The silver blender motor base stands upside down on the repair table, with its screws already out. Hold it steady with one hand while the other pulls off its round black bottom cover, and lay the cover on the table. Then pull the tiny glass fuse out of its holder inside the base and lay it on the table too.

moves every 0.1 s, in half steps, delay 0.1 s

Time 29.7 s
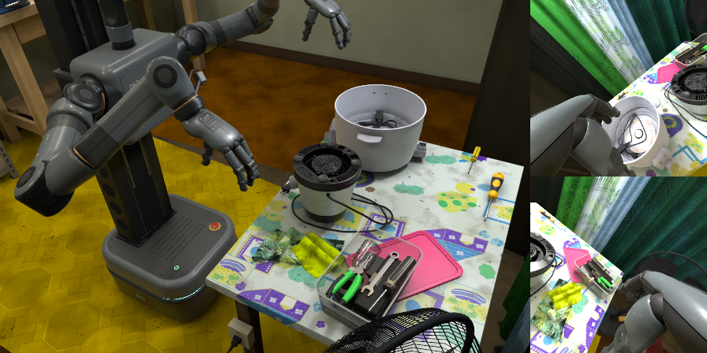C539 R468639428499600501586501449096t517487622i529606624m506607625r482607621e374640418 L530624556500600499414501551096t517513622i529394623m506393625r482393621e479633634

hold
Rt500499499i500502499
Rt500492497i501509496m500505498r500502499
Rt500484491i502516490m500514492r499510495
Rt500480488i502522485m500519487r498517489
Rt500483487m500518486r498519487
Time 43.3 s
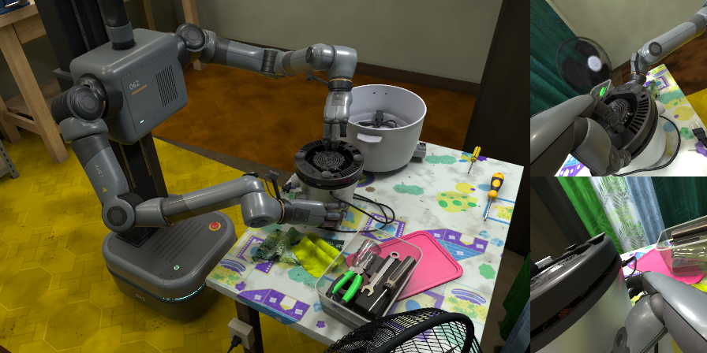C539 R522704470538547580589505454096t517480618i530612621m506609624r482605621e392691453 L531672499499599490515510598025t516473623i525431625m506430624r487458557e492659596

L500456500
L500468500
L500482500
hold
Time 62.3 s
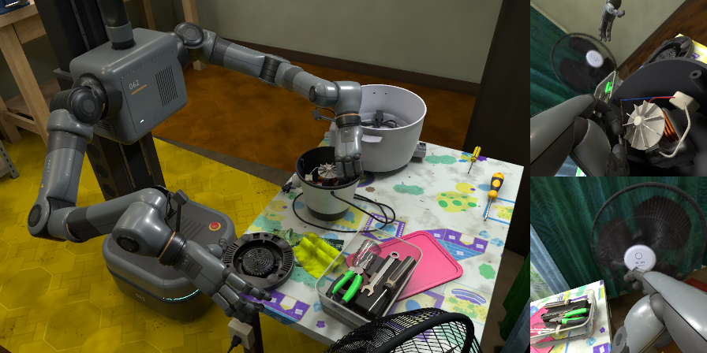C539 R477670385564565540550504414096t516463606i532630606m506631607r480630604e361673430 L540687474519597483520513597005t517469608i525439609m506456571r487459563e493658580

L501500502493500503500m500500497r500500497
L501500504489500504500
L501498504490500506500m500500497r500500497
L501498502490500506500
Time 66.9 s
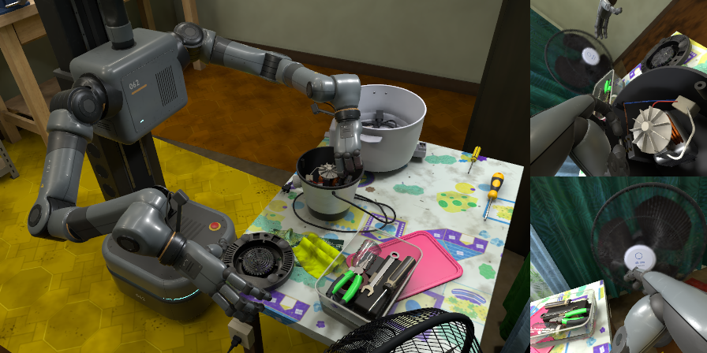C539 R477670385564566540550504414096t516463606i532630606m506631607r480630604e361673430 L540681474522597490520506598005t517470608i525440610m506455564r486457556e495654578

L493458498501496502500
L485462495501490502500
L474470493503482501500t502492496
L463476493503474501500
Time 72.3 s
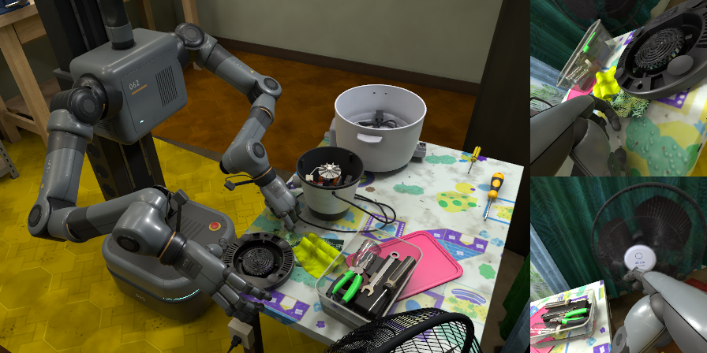C539 R477669385564566540550504414096t516463606i532630606m506631607r480630604e361673430 L496717466515598516435498576014t517475608i526432609m506456575r487460567e484672567

L500484500t500503500i500497500
L501466502t500509501i501492500
L499448503i501492500
L494428502t500506500
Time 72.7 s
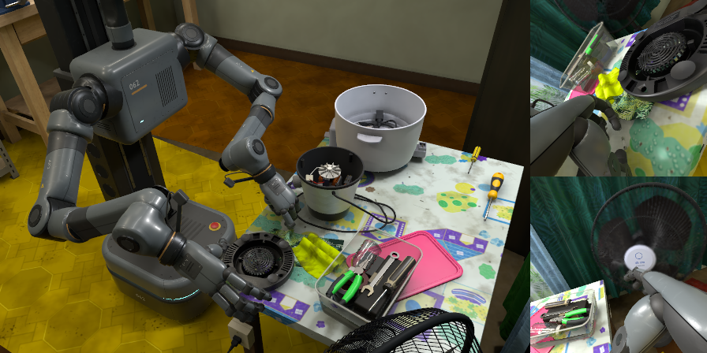C539 R477669385564566540550504414096t516463606i532630606m506631607r480630604e361673430 L497712466515598516435498576021t517480608i526427609m506456575r487460567e485670567

L493412503e517468493
L493402505e518462491
L493400505e515464488
L491406506e511466485
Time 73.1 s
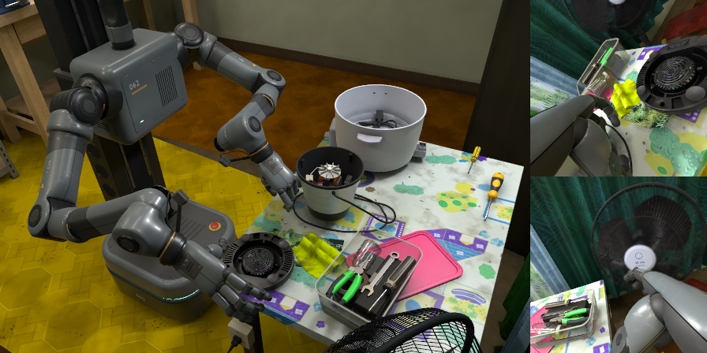C539 R477669385564565540550504414096t516463606i532630606m506631607r480630604e361673430 L495693467515598516435498576027t517484608i527424610m506456575r487460567e489663565

L491414504e509470484
L494436502e508474486
L496460501
L501482502
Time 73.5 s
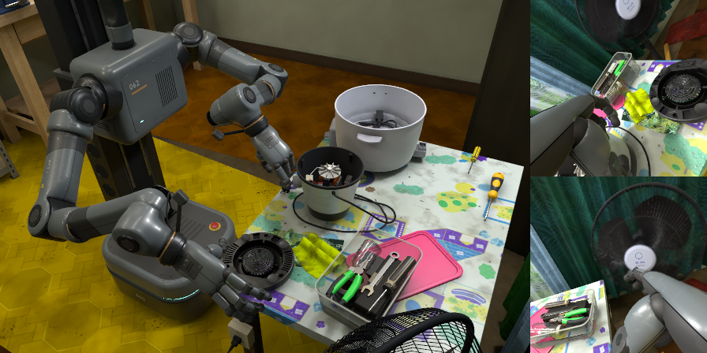C539 R477670385564566540550504414096t516463606i532630606m506631607r480630604e361673430 L493676467515598516435498576027t517484608i527424610m506456575r487460567e490657563

L500494500
hold
hold
hold
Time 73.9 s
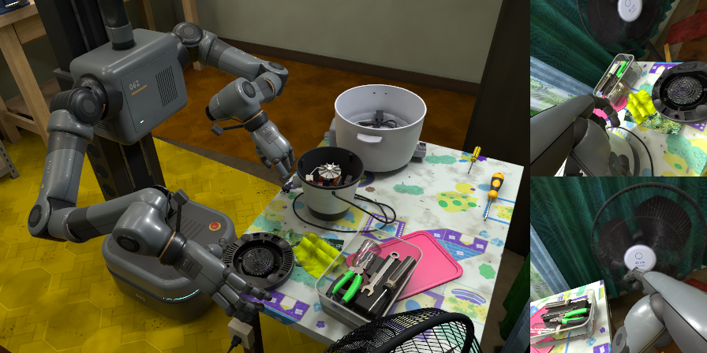C539 R477669385564566540550504414096t516463606i532630606m506631607r480630604e361673430 L493675468515598516435497576027t517484608i527424610m506456575r487460567e490657563

hold
hold
hold
hold
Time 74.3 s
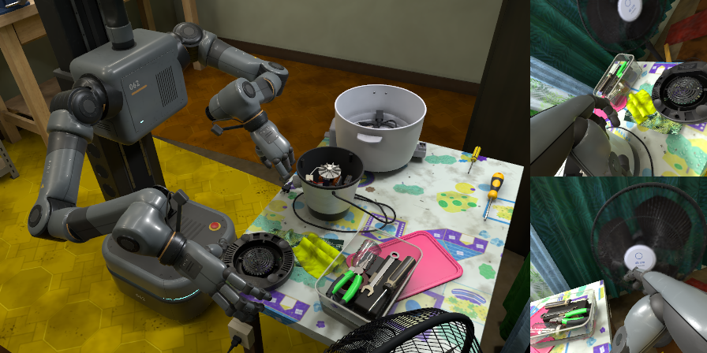C539 R477669385564566540550504414096t516463606i532630606m506631607r480630604e361673430 L493675468515598516435498576027t517484608i527424610m506456575r487460567e490657563

hold
hold
hold
hold
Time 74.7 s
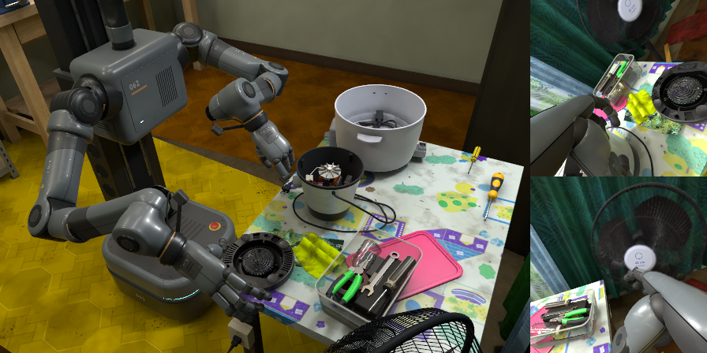C539 R477669385564566540550504414096t516463606i532630606m506631607r480630604e361673430 L493675468515598516435498576027t517484608i527424610m506456575r487460567e490657563

done
